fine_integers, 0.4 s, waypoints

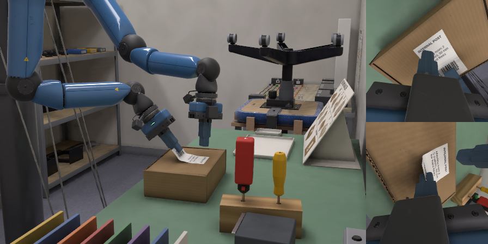R 452 -121 110, 63 -13 -77, 75 -16 64, 0. L 536 -120 133, -4 -16 -99, -84 -53 12, 0. Base. Camera 577 -1421 486, -8 97 -22, 100 8 0
45207,-12064,11022,19763,15945,5839,28,53574,-12006,13309,26128,-14289,632,0,0,0,0

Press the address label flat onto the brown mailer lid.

45090,-12041,10520,19766,15957,5840,0,52356,-14847,9975,26103,-14270,766,11,-6,2,0
